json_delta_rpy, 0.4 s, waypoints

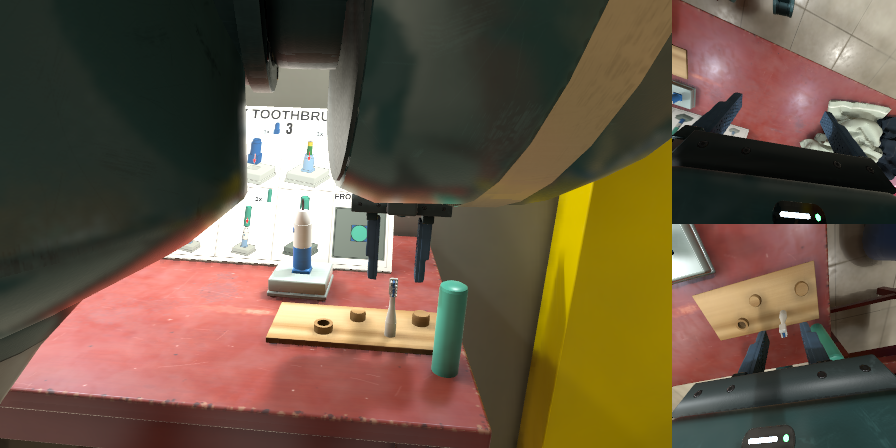R 415 -278 97, -1 0 -100, -17 -99 0, 44. L 399 196 294, 0 0 -100, 0 100 0, 110. Base. Camera -99 -166 301, 96 -7 -28, -6 -100 3

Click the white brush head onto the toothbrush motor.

{"right": {"position": {"x": -0.4, "y": 0.2, "z": -70.9}, "rotation": {"roll": 0.0, "pitch": -0.1, "yaw": 0.0}, "grip": 0.27}, "left": {"position": {"x": 0.1, "y": 0.0, "z": -0.1}}, "base": {"forward": -0.1, "left": 0.0, "turn_left": 0.0}}
